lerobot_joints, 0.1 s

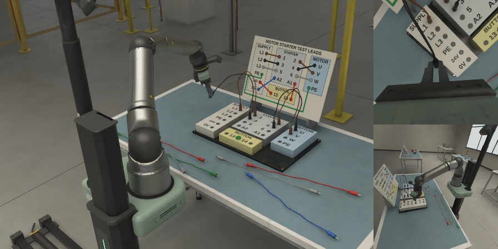R joints -51 51 -41 75 20 57 56, 634 252 1000, 19 -18 -96, -68 -74 0, 12. Torso joints 565. Base. Camera -710 -1002 1888, 60 63 -49, 70 -71 -7
{"j1.pos": -51.4, "j2.pos": 50.8, "j3.pos": -41.3, "j4.pos": 75.4, "j5.pos": 20.1, "j6.pos": 56.9, "j7.pos": 56.3, "grip.pos": 11, "t1.pos": 564.8, "forward.pos": 0.0, "left.pos": 0.0, "turn_left.pos": 0.0}

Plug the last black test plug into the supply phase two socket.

{"j1.pos": -54.9, "j2.pos": 52.9, "j3.pos": -46.3, "j4.pos": 78.2, "j5.pos": 15.8, "j6.pos": 50.2, "j7.pos": 59.6, "grip.pos": 0, "t1.pos": 564.8, "forward.pos": 0.0, "left.pos": 0.1, "turn_left.pos": 0.0}
